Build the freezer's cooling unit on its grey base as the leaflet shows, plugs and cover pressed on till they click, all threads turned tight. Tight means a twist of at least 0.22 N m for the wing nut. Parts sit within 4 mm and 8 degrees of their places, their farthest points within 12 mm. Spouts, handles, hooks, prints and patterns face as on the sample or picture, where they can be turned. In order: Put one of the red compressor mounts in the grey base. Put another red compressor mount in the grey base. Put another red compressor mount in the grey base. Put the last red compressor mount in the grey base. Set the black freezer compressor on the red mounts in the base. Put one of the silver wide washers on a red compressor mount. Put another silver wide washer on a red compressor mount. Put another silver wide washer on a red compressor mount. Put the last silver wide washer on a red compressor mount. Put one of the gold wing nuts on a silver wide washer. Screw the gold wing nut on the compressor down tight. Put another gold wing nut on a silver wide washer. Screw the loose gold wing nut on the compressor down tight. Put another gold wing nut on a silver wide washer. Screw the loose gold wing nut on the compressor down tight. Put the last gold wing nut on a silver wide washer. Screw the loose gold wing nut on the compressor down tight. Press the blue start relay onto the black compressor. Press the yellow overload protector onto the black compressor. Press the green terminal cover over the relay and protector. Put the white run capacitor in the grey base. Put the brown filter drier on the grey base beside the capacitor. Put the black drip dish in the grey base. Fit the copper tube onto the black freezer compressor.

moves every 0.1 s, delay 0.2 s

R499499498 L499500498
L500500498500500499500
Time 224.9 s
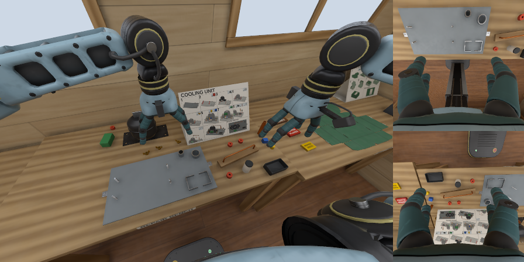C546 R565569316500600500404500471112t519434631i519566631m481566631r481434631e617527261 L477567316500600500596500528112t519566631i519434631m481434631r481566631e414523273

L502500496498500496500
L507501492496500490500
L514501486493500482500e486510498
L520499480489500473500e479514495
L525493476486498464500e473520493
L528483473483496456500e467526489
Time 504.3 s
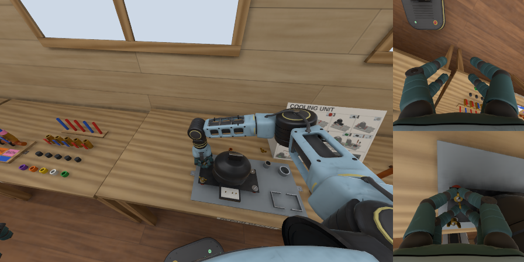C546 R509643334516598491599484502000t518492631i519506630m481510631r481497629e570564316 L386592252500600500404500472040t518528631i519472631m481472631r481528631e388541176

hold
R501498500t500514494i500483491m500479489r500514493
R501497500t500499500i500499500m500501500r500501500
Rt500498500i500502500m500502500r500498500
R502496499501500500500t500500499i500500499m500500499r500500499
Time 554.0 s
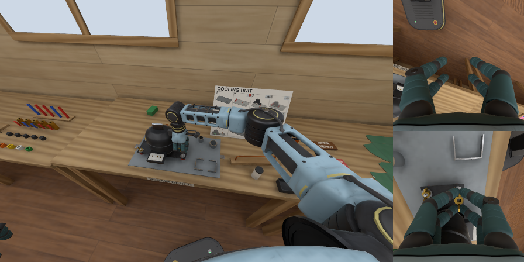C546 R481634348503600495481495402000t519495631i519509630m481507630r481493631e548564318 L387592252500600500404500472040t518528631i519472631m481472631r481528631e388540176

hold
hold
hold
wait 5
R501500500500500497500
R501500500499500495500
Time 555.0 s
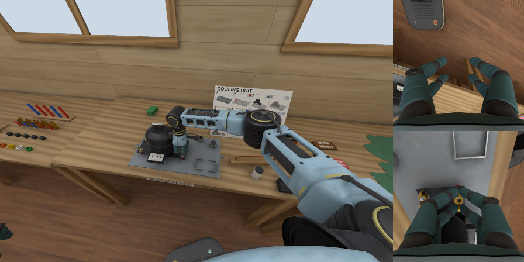C546 R481637348503600495481496402000t519495631i519509630m481507630r481493631e547566317 L387592252500600500404500472040t518528631i519472631m481472631r481528631e388540176

R500499500498500493500
R500499499498500493500
hold
R501499499
hold
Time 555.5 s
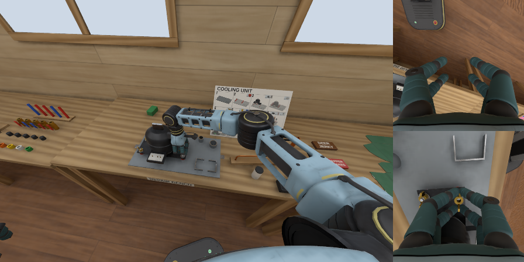C546 R481637349511599493481495402000t519495631i519509630m481507630r481493631e541566316 L387592252500600500404500472040t518528631i519472631m481472631r481528631e388540176

hold
hold
hold
hold
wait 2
R502500500
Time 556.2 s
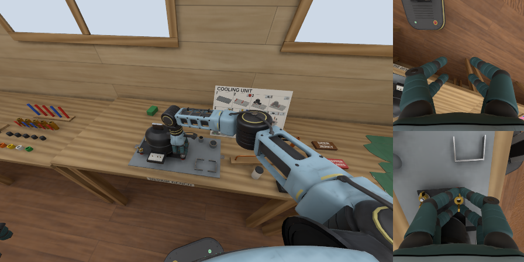C546 R481637349512599493481495402000t519495631i519509630m481507630r481493631e541566316 L387592252500600500404500472040t518528631i519472631m481472631r481528631e388540176

R503501500
R503502500
R502502499
R501502499
hold
R501501499
R500501499
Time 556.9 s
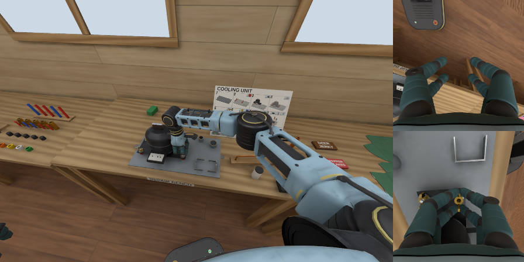C546 R481638349512599493481495402000t519495631i519509630m481507630r481493631e541566316 L387592252500600500404500472040t518528631i519472631m481472631r481528631e388540176

R500502499
R500502500
R501502499
R501503499
R501503499
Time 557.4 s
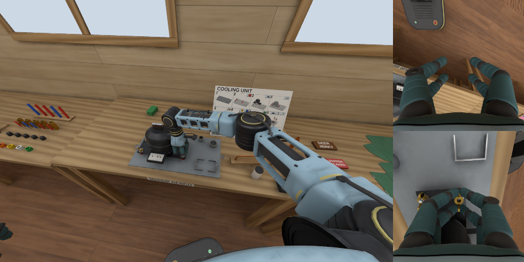C546 R481639349512599493481495402000t519495631i519509630m481507630r481493631e540567316 L387592252500600500404500472040t518528631i519472631m481472631r481528631e388540176

R501503499
R501503499
R501504499
R502504499
R502503500
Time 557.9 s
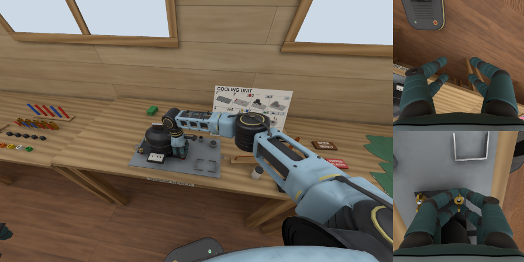C546 R481641349512599493481495402000t519495631i519509630m481507630r481493631e540568316 L387592252500600500404500472040t518528631i519472631m481472631r481528631e388540176

R501503500
hold
hold
R501500500
hold
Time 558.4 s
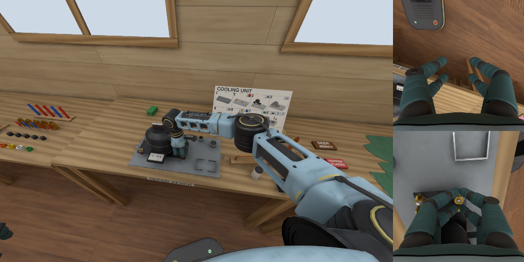C546 R481641349512599493481495402000t519495631i519509630m481507630r481493630e539568316 L386592253500600500404500472040t518528631i519472631m481472631r481528631e388540176

hold
hold
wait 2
R501500500500508500500
R501500500500518500500
R502500500500531500500
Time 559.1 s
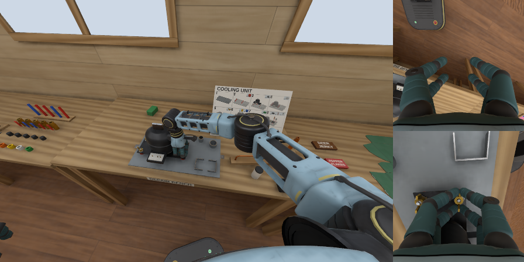C546 R481641349512599493481495402000t519495631i519509630m481507630r481493630e539568316 L386592253500600500404500472040t518528631i519472631m481472631r481528631e388540176

R502500500500539500500
R502500500500544500500
R502500500500543500500
R502500500500536500500
R501500500500526500500t499510495i501483492m501482490r501518490e503499501
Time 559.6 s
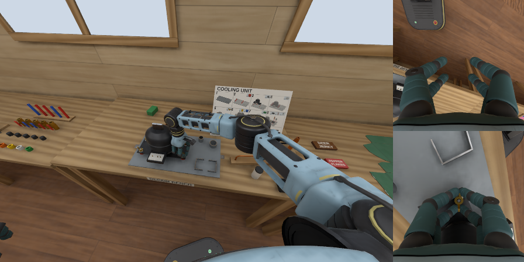C546 R481641349508599489443495418000t519495631i519509630m481507630r481493630e541569316 L386592253500600500404500472040t518528631i519472631m481472631r481528631e388540176

R501500500500515500500t500503498i500494497m500494497r500506497
R501499500t500499500i500501500m500501500r500499500
Rt500497500i500503500m500503500r500497500
R501497500t500500499i500501500m500501500r500499500
R502490500501501501500t500498500i500503500m500502500r500498500
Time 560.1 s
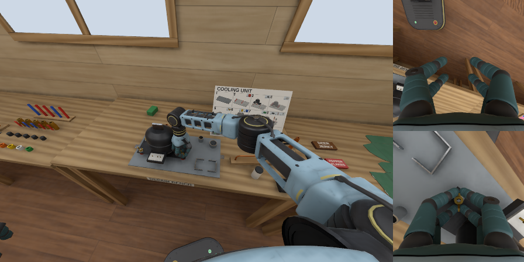C546 R481641349503599486417495444000t519493631i519510630m481509631r481492631e542570316 L386592253500600500404500472040t518528631i519472631m481472631r481528631e388540176

R502483500502502502500t500490500i500509500m500509500r500491500
R504482501506507508500t500475500i500522500m500521500r500478500
R505486501510512514500t500479500i500517500m500519500r500481500
R507492502514516519500t500487500m500513500r500486500
R508496502516517521500
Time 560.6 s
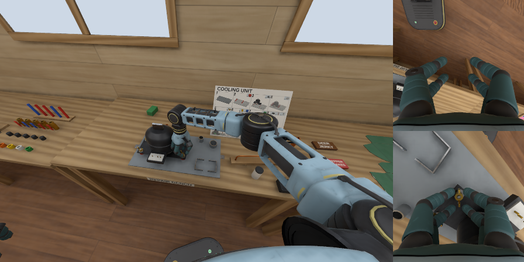C546 R481637349500599489416494446022t519482631i519519631m481518631r481483631e547568317 L387592252500600500404500472040t518528631i519472631m481472631r481528631e388540176

R507498502517516520500i500502500
R506500502518515519500
R506501502519514518500
R506504501519513516500
R505508501517511513500
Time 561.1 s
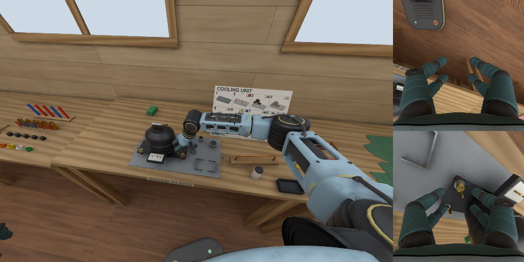C546 R483635351473595516409480464046t519469631i519531631m481531631r481469631e568569316 L386592252500600500404500472040t518528631i519472631m481472631r481528631e388540176

R503513500514508510500
R502516500509505506500
R502516499505502503500
R501511499
hold
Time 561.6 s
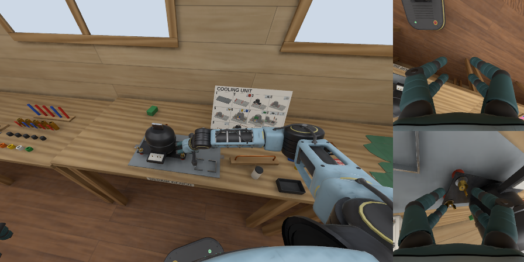C546 R484639352461582541409471472046t519469631i519531631m481531631r481469631e577575311 L386592253500600500404500472040t518528631i519472631m481472631r481528631e388540176

hold
hold
hold
R499499501
R498499504
R499499512e494495504
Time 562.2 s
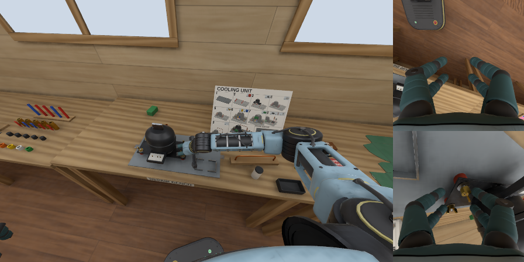C546 R484642352461581542409470472046t519469631i519531631m481531631r481469631e577576311 L386592253500600500404500472040t518528631i519472631m481472631r481528631e388540176

R503500518
R510500520
R517499515
R522499507
R524499499i500497500
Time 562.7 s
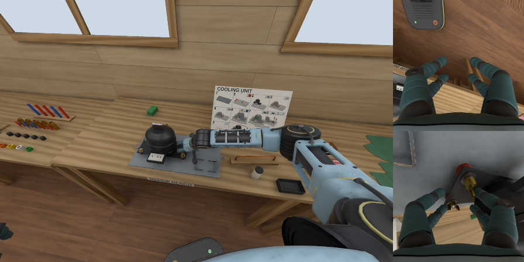C546 R486642359461582542409470472049t519469631i519534631m481531631r481469631e577574312 L386592253500600500404500472040t518528631i519472631m481472631r481528631e388540176

R522500490i500495500
R518500483i500494500
R510501477i500492499
R501501475
R491500478i500495499
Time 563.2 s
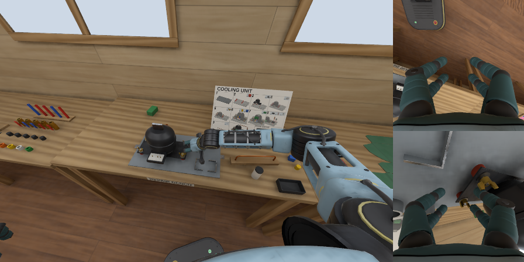C546 R493642355461581543409470472047t519469631i519532631m481531631r481469631e584574308 L386592252500600500404500472040t518528631i519472631m481472631r481528631e388540176

R483500483i500499500
R478500491i500502501
R476500500i500506502
R478500510i500509502
R483499517i500510502
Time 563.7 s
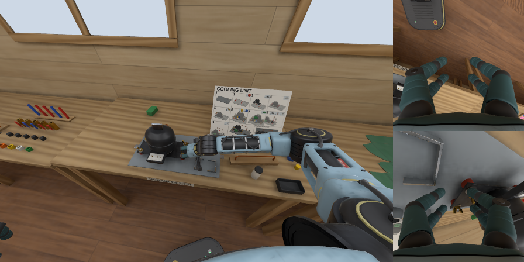C546 R487642349460582542409470472038t519469631i519523630m481531631r481469631e580576310 L386592253500600500404500472040t518528631i519472631m481472631r481528631e387540176

R492499522i500511502
R501500523i500508501
R511500520i500505500
R518500515i500502500e508493500
R523499508i500498500
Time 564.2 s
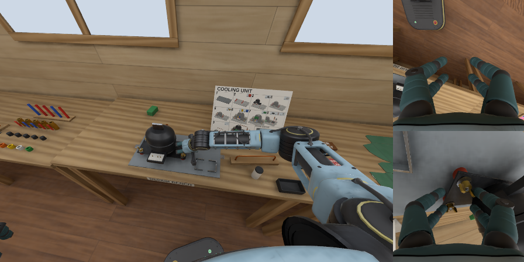C546 R483642356461582542409470472051t519469631i519536632m481531631r481469631e576576311 L386592253500600500404500472040t518528631i519472631m481472631r481528631e388540176

R524499500i500495500
R522499491i500493499
R518500483i500492499
R510500477i500490499
R502501475i500490499
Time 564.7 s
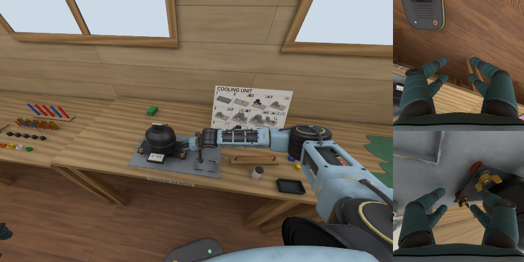C546 R492642357461581543409470472052t519469631i519537631m481531631r481469631e583574309 L386592252500600500404500472040t518528631i519472631m481472631r481528631e388540176

R492500477i500493499
R485500482
R479500490
R477500499i500504501
R478500508i500507502
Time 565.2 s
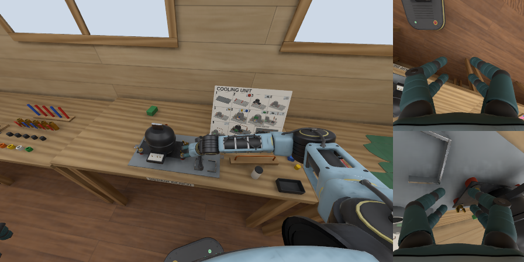C546 R490642350461581543409470472039t519469631i519524630m481531631r481469631e584575309 L386592253500600500404500472040t518528631i519472631m481472631r481528631e388540176

R482500516i500508502
R491499521i500510502
R500500524i500508501
R509500521i500506501
R517500517
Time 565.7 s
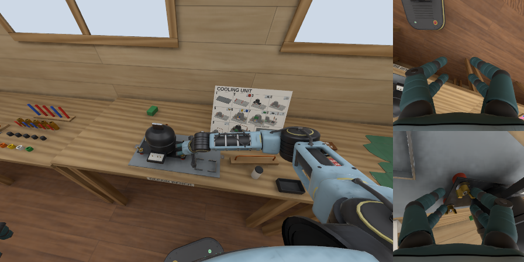C546 R483642354460582542409471472046t519469631i519531631m481531631r481469631e576576311 L386592253500600500404500472040t518528631i519472631m481472631r481528631e388540176

R522499509
R525499501i500496500
R522499491i500494499e519494494
R518500484i500492499
R511500478i500491499
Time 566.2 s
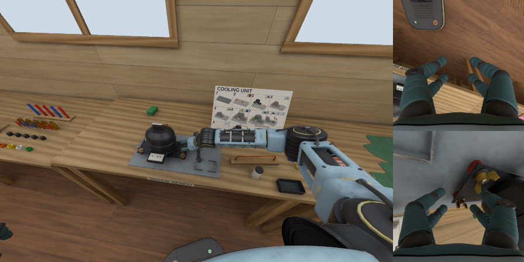C546 R491642359461581543409470472053t519469631i519538632m481531631r481469631e582575310 L386592253500600500404500472040t518528631i519472631m481472631r481528631e388540176

R504501475i500491499
R494500477i500493499
R485500481
R479500490
R476500497i500504501
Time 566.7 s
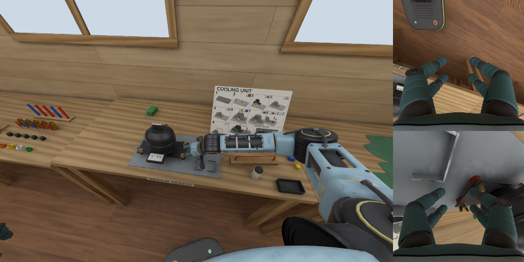C546 R491642350461581543409470472039t519469631i519524630m481531631r481469631e584575308 L386592253500600500404500472040t518528631i519472631m481472631r481528631e388540176

R478500507i500507502
R482500515i500509502
R490499521i500511502
R498499524i500510501
R507499522i500507501
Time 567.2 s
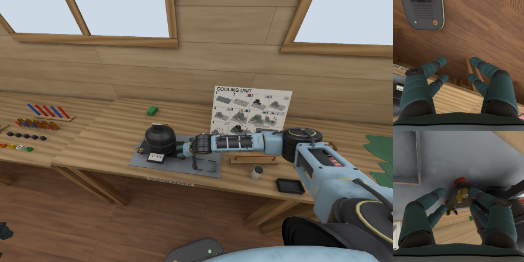C546 R484643352460582542409471472043t519469631i519528631m481531631r481469631e578577311 L386592253500600500404500472040t518528631i519472631m481472631r481528631e388540177

R516500517
R522500509i500499500
R525500502i500496500
R523500493i500493500
R519500485i500492499e518495494
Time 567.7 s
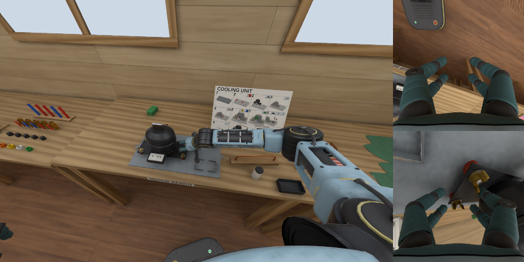C546 R488643359461582542409470472054t519469631i519539632m481531631r481469631e578576311 L386592253500600500404500472040t518528631i519472631m481472631r481528631e388540176

R512500479i500490499
R505501475i500489499
R495501476i500491499
R486500480
R480499488
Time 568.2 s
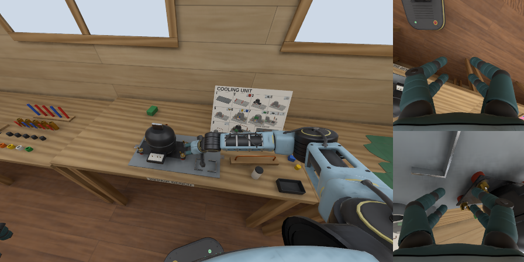C546 R493643352461581543409470472042t519469631i519527631m481531631r481469631e585575308 L386592252500600500404500472040t518528631i519472631m481472631r481528631e388540176

R477499496i500504501
R478500508i500508502
R481500517i500510502
R489499518i500511502
R497499515i500510502
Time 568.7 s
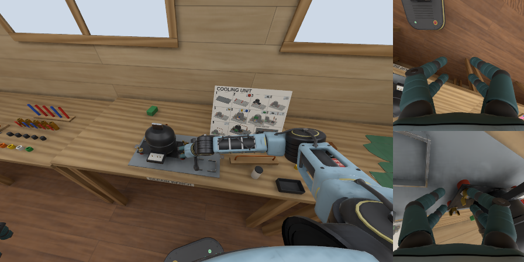C546 R485643350461582542409471472038t519469631i519523630m481531631r481469631e579577310 L386592253500600500404500472040t518528631i519472631m481472631r481528631e388540177

R502499508
hold
Ri500501500
R501499501i500499500
Ri500497499
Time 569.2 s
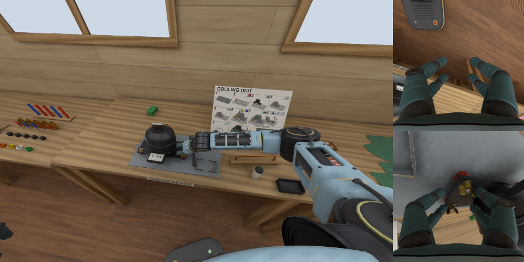C546 R484643354460582542409470472051t519469631i519536632m481531631r481469631e576576311 L386592253500600500404500472040t518528631i519472631m481472631r481528631e388540176

R501498501t500506500i500501499m500494500r500506500
R501491500499500500500t500504499i500495499m500495499r500505499
R501484499498497498500t500515496i500476495m500477494r500523494
R500482497495488493500t500526489i500455483m500461481r500539481
R499484495491478487500t500532483i500446469m500454469r500546469
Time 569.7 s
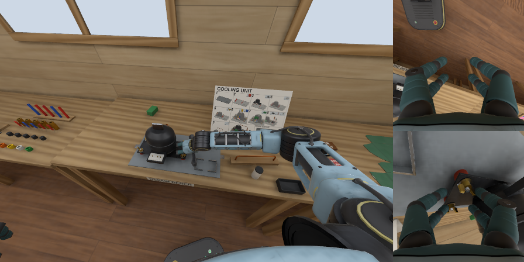C546 R484641355461582542409470472047t519473631i519536631m481526631r481474630e577576311 L386592253500600500404500472040t518528631i519472631m481472631r481528631e388540176

R497490492489470482500t500518491i500463479m500473482r500527482
R495493490489466480500t500487509i500515509m500515508r500485508
R494495490492465479500t500486508i500517509r500484508
R494496490495467480500t500488507i500516508m500515507
R496497491497474484500
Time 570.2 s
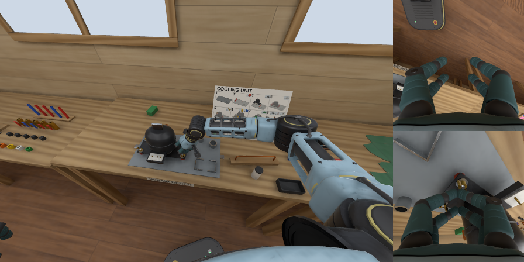C546 R482637351469593518419484443002t519489627i519507625m481508626r481492626e571569315 L386592253500600500404500472040t518528631i519472631m481472631r481528631e388540176

R498498493499482488500i500503501m500503501r500497501
R500499496500490493500e488494502
hold
hold
Rt500501500m500499500r500501500
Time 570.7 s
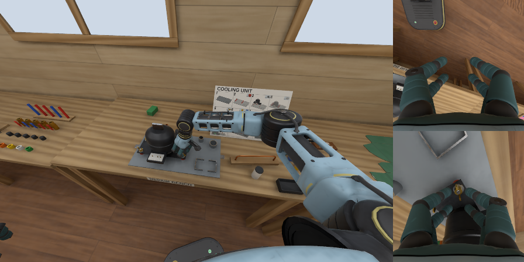C546 R481636348484598508438496421024t519480631i519520631m481520631r481480631e560566318 L386592252500600500404500472040t518528631i519472631m481472631r481528631e388540176

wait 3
R501501500500496500500
R501504500501492499500
R501509499502488499500
R501512499503486499500
R502512499502489500500
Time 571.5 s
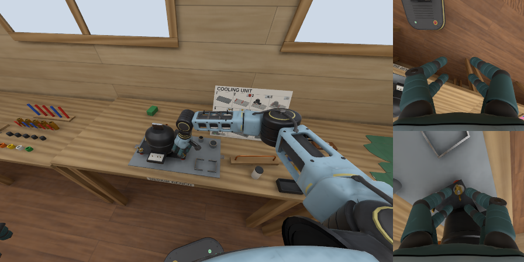C546 R481637349485599507442497419023t519481631i519520631m481519631r481481631e560565318 L386592252500600500404500472040t518528631i519472631m481472631r481528631e388540176

R502510499t500506500i500496500m500495500r500504500
R501507499
R501504499500499500500t500506500i500496500m500495500r500504500
Rt500506500i500496500m500495500r500504500
R501501500t500506500i500496500m500495500r500504500
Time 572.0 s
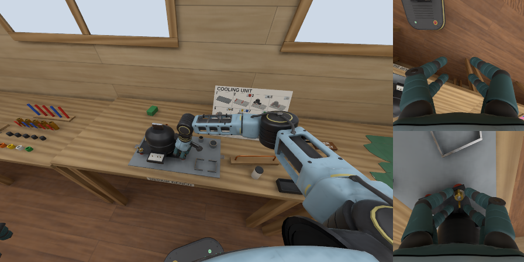C546 R481642348484598508453499412015t519486631i519517631m481515631r481484631e559568317 L386592252500600500404500472040t518528631i519472631m481472631r481528631e388540176

Rt500506499i500496500m500495500r500504500
Rt500506499i500496500m500495500r500504500
Rt500501500i500496501m500499500r500504501
Ri500496501r500504501
Ri500495500m500500499r500505500
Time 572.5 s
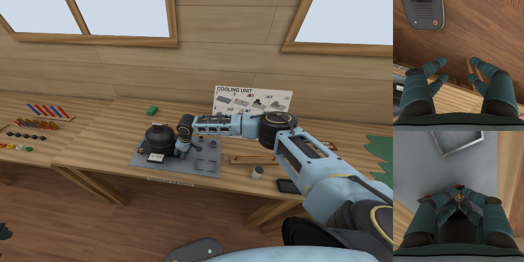C546 R481642349484599507454499411004t519492631i519512631m481511632r481489631e559568317 L386592252500600500404500472040t518528631i519472631m481472631r481528631e388540176

R501500499500501500500t500502499i500498499m500497499r500502499
R501500499499507500500t500512494i500485492m500483492r500515492
R502500499499513501500t500521488i500472482m500470482r500527482
R502499499498518502500t500526484i500465475m500463474r500533475
R502499499497519502500r500532476
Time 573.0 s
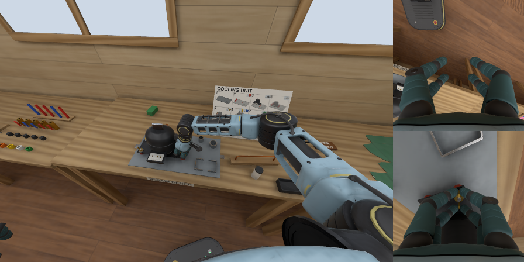C546 R481642349485599507450499413000t519493631i519508631m481509631r481494630e559568317 L386592253500600500404500472040t518528631i519472631m481472631r481528631e388540176

R501498499497520502500t500524485m500465475
R501498499497520502500
R501498499497520502500r500531477e500499500
R501498499497520502500
R501498499497520501500
